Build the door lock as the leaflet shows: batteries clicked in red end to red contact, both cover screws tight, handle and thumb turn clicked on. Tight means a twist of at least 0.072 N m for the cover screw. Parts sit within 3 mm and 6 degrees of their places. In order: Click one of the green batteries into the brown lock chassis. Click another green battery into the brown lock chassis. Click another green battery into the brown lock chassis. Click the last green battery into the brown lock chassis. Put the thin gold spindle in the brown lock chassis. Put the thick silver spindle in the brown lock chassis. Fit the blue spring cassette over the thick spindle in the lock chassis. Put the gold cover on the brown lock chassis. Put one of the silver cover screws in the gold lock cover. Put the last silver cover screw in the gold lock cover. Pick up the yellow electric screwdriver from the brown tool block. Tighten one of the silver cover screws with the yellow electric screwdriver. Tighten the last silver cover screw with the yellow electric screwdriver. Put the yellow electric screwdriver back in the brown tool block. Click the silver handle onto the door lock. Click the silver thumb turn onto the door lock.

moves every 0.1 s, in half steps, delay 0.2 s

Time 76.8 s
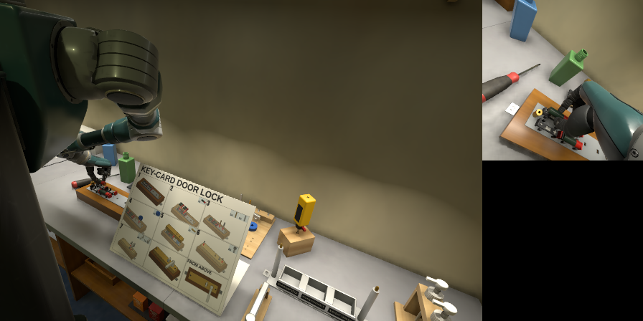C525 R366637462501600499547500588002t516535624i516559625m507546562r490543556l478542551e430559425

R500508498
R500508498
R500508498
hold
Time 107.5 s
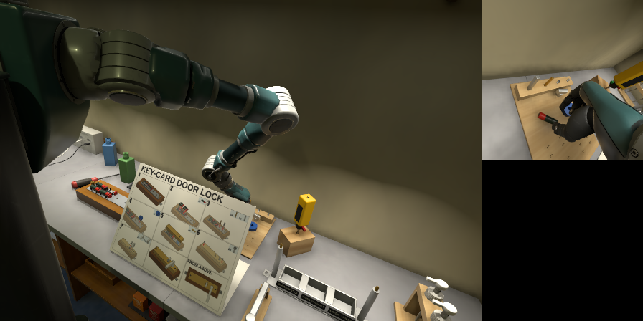C525 R511641439501600500598499521015t515525625i516568626m506543574r490540566l478539559e524530397

hold
hold
R498514500502498498500
R497530505
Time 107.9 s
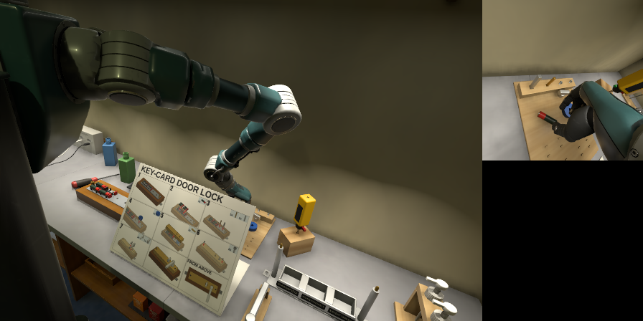C525 R511640439499600499597501526015t515525625i516568626m506543574r490540566l478539559e525529395

R497538505502498500500
R498538500502498500500
R498532498
R498524498
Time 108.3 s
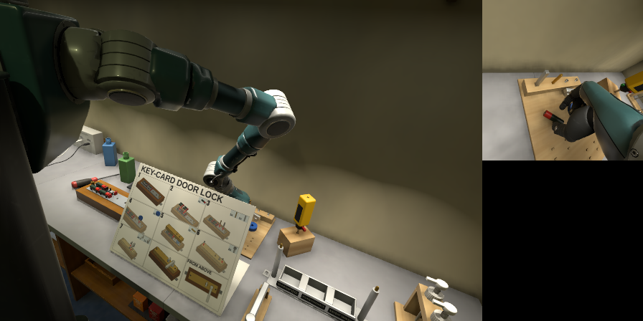C525 R511647440500600500596500527015t515525625i516568626m506543574r490540566l478539559e523533398

hold
hold
R499500496
Rt500507500i500495500
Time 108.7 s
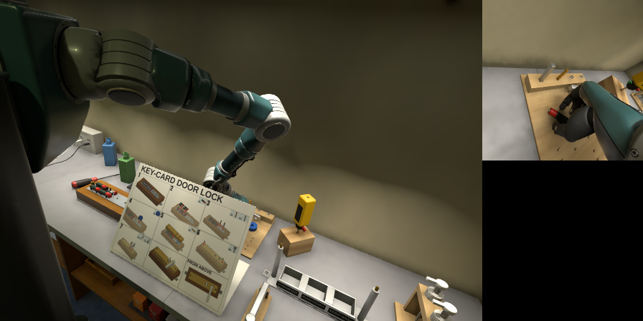C525 R511651440500600501596500528015t515526625i516568626m506543574r490540566l478539559e520536400

hold
R500500498i500494500
Rt500506500i500494500
Rt500506500i500494500
Rt500507500i500494500
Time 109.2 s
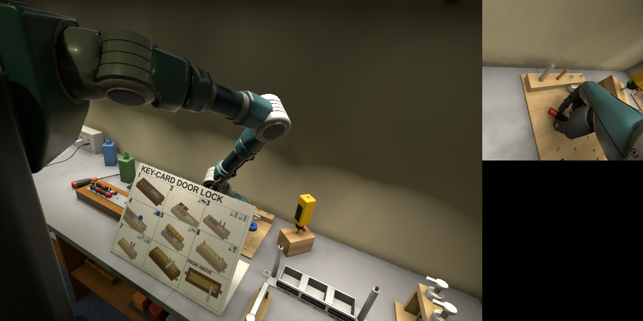C525 R511651440500600501596500528007t515531625i516562626m506543574r490540566l478539559e520536400

Rt500504499i500497499
R500502498t501508497i501494498m500500499r500500499
Rt501512496i502490496m500500497r500500497l501500497
Rt501513495i502490496
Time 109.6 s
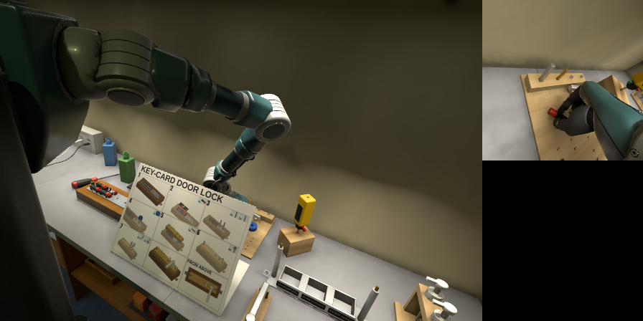C525 R511651440500600501596500528003t515533626i516559626m506543574r490540566l478539559e521536400

Rt501513496i502489496m500500497r500500497
Rm500500497r500500497l501500498
Rm500500497l501501498
Rm500500497r500500497l500500498
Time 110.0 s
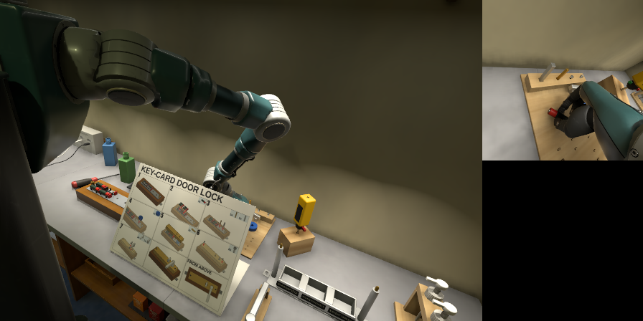C525 R511651440500600501596500528002t515534625i516558625m506544571r490540563l479539556e520536400

Rm500500497l500500498
R498488498m500500497r500501497l500500498
R498466498498502500500
R486444501498510500500t502512497m500500497r500501498l500501498
R467432501500522500500
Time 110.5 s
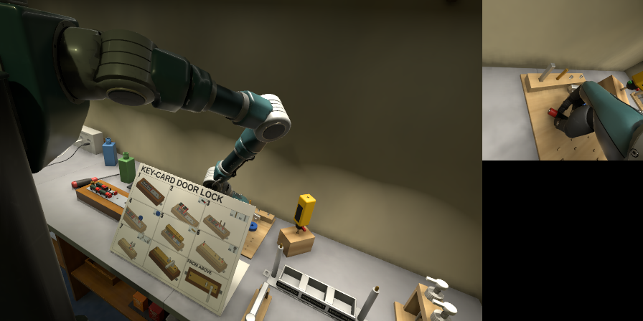C525 R511651440500600500596500528002t515534625i516558625m506544567r490540559l479540553e521536400

R451426503502530500500e502474510
R448422504500534500500m500501498r500501499l500501499
R446420506500536500500
R446420506500538500500
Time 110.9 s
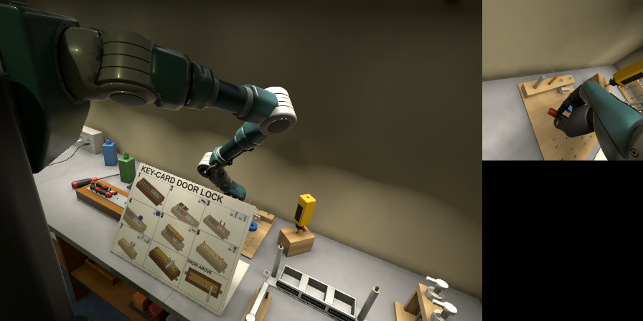C525 R504635441500600500599500511002t515534625i516558625m507544564r490541557l478541552e523529400

R446422504500538500500r499502499
R446422504498538500500
R444424506498538500500
R440428507500536500500
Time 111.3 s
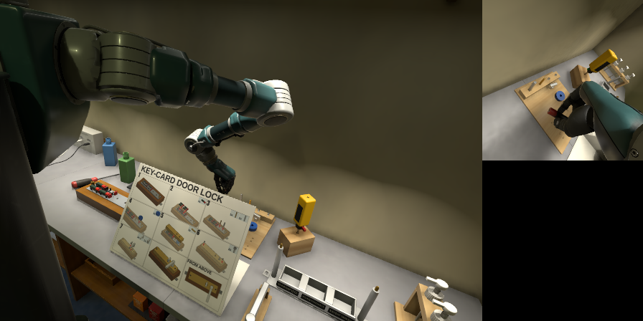C525 R493617442500600500599500483002t515534625i516558625m507545562r490543556l478542551e521526403

R436436506500536498500
R431446505500536498500e468496542
R426456506500538500500e460488550
R422464507500538500500e456478553
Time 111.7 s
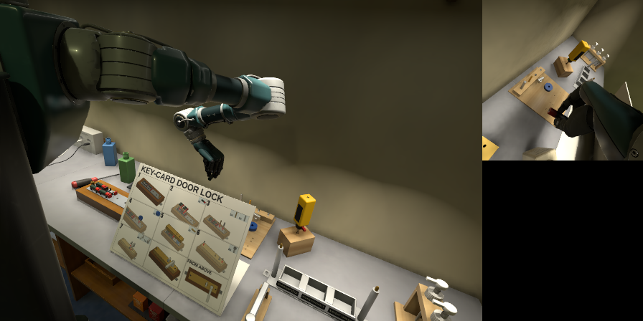C525 R482604443500600500592500460002t515534625i516558625m507545562r490543556l478542551e518526409

R418476508500536500500e447474557
R412484509500536502500e443468556
R408490508500536502500e436478553
R408496508500536500500e438496545
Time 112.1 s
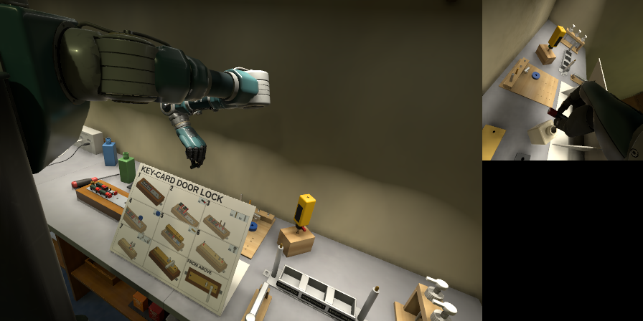C525 R463596446500600500575500434002t515534625i516558625m507545562r490543556l478542551e504520424

R406500509500536500500
R406500509500536502500
R405500507500536502500
R407504506500536502500
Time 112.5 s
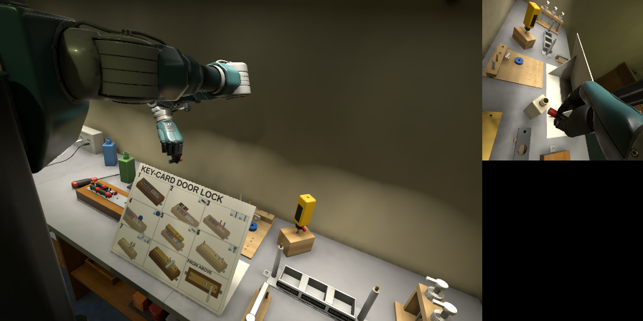C525 R443595448500600499554499416002t515534625i516558625m507545562r490543556l478542551e490521433

R410508508500536502500
R413514507500536500500
R415524507502536500500
R419534506502536502500
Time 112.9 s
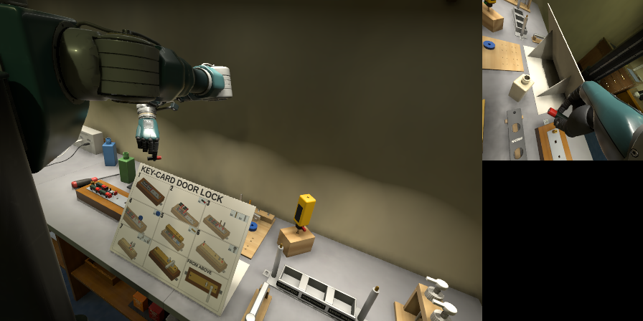C525 R425596450499600499532499405002t515534625i516558625m507545562r490543556l478542551e480524436

R425542504500536502500
R430548506502536502500
R433558505502536502500
R437566504502536500500
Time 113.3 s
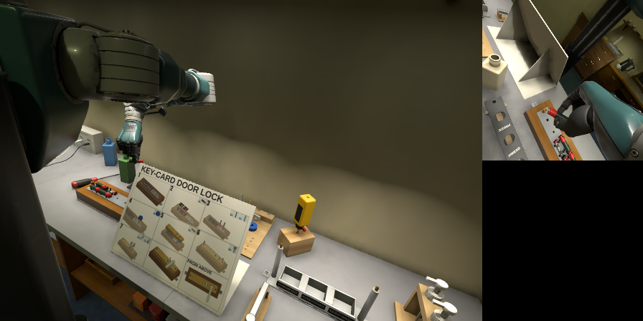C525 R406604452500600499502499400002t515534625i516558625m507545562r490543556l478542551e466533439

R437570504502536500500
R437570504502534502500
R441566503502534502500
R448560504502530502500
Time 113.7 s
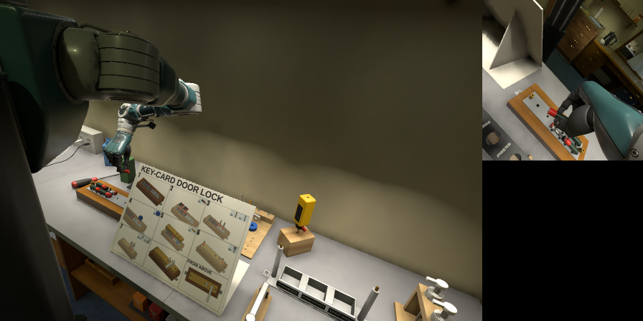C525 R393617453500600499477499403002t515534625i516558625m507545562r490543556l478542551e457540438

R458550503502524502500t503512496i501490497
R469536501502518502500
R484520500502510502500
R494508499502504500500
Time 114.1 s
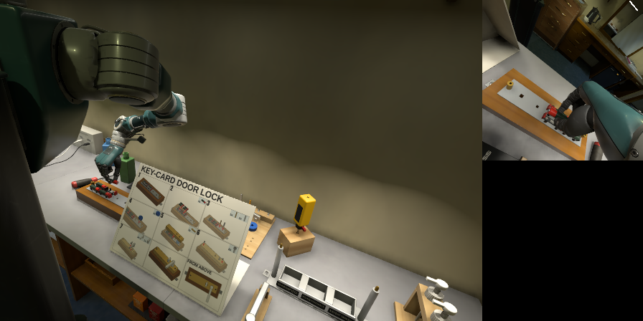C525 R382630455499600499456498410002t515534625i516558626m507545562r490543556l478542551e447548434

hold
Rt500510497i502488496
hold
hold
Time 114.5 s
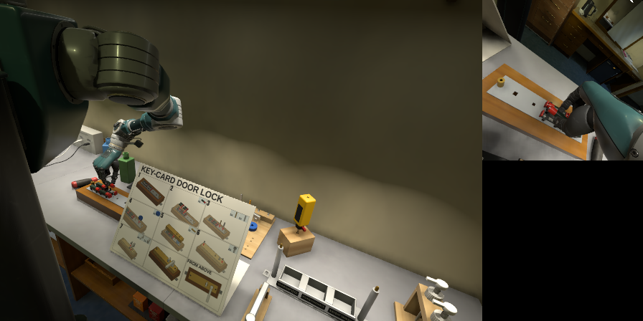C525 R379633455499600499451499413002t517535624i516559626m507545562r490543556l478542551e445550433

hold
R501498496
hold
hold
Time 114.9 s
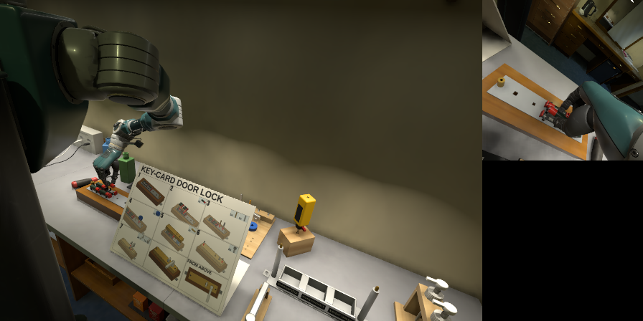C525 R379633455499600499452499413002t517535624i516559626m507545562r490543556l478542551e445550433

hold
R498502498500496500500
R498506500500492502500
R496508501500490502500t499510497i502487496
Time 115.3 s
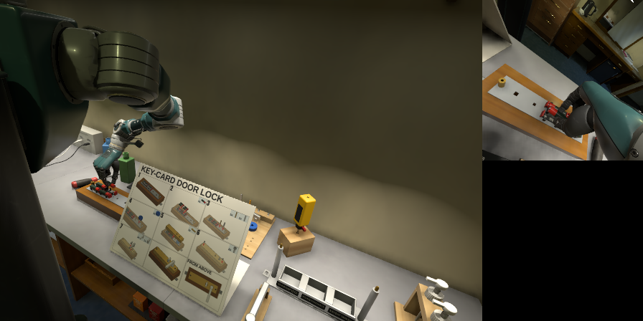C525 R380633455499600499451499413002t517535624i516559626m507545562r490543556l478542551e446550433

R498508498500492500500
R497510497500494500500
R500510498502496500500
R500510498
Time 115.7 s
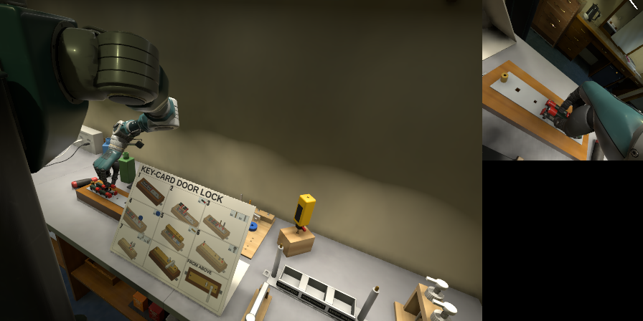C525 R379635455498600499457498410002t515535625i516559626m507545562r490543556l478542551e442551433

R500508498500498500500
R499508496
R497506497
R499506496
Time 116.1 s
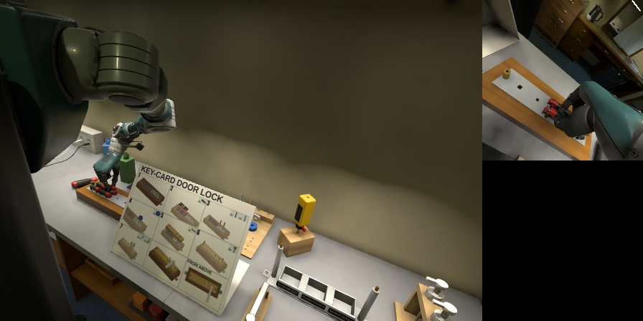C525 R379637456498600499459499409002t515535625i516559626m507545562r490543556l478542551e439552432

R500506498
R500506498
hold
hold
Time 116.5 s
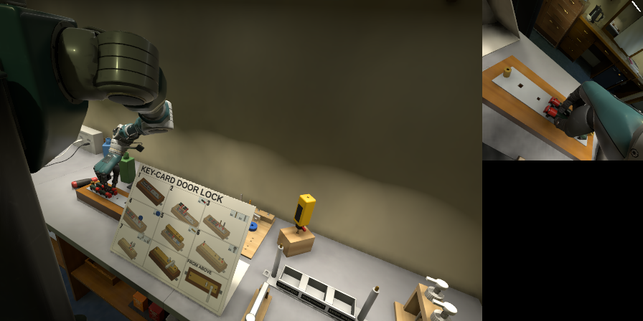C525 R379639456498600499459499409002t515535625i516559626m507545562r490543556l478542551e438553431

hold
R499502496502500498500t501515495i503483493m500500501
R499506496t502517494i504481492
R500508498
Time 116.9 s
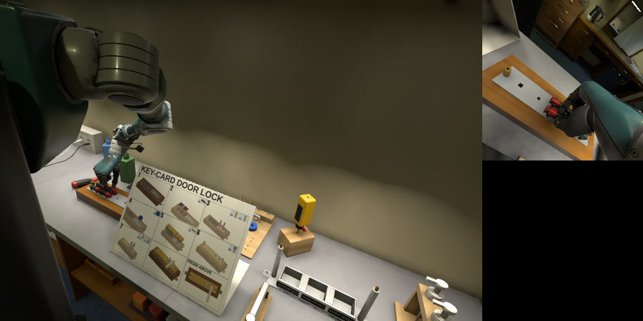C525 R379639456498600499459499409002t515535625i516559626m507545562r490543556l478542551e437553431

R500510498
R502510498
R503512495
hold
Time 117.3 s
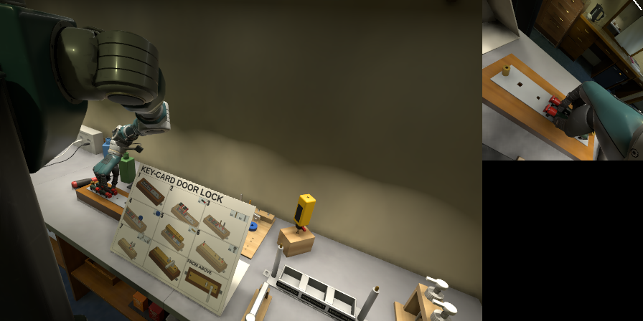C525 R379640456499600500459499409001t516535624i519558626m507545563r490543556l478542551e436553430

hold
R503506497494500501500
R503504497489500505500t500514495i499483493
R503502497489500507500t500513496i499484494
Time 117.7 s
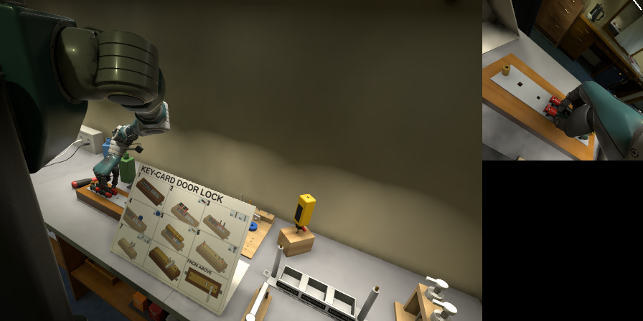C525 R379640456498600499459499409001t516535624i519558626m507545563r490543556l478542551e436554430

R501500496491500506500t501513496
R499500496495500503500t502512497i502485495
hold
Ri502486495
